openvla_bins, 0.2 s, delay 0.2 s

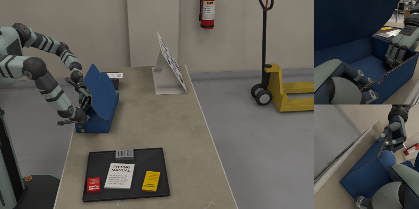R -369 128 1692, 2 80 60, 3 -60 80, 6, tips 13 33 103, 17 52 105, 4 52 105, -10 52 102. L -400 21 1800, -22 94 -26, -95 -14 29, 0, tips 12 -34 104, 18 -44 105, 3 -42 105, -12 -39 102. Base. Camera 975, -1 -86 -50

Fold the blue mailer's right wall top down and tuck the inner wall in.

129 124 125 128 128 128 0 130 142 119 128 120 124 128 123 126 128 126 127 128 128 128 128 128 128 1 127 130 130 128 127 129 128 127 129 128 128 128 128 128 128
